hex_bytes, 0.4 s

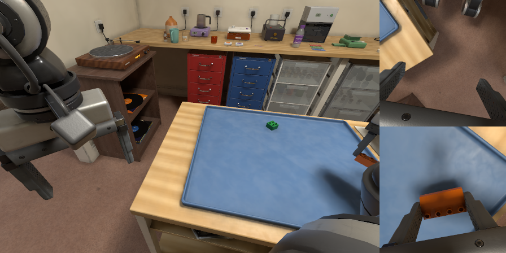R 459 330 280, 0 100 0, 55 0 -84, 62. L -158 227 172, 0 100 0, -84 0 -55, 110. Base. Camera 1224, 0 62 78, 100 0 0

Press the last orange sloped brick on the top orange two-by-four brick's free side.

B68BB973380380FC3D860800800800800800800000800800800
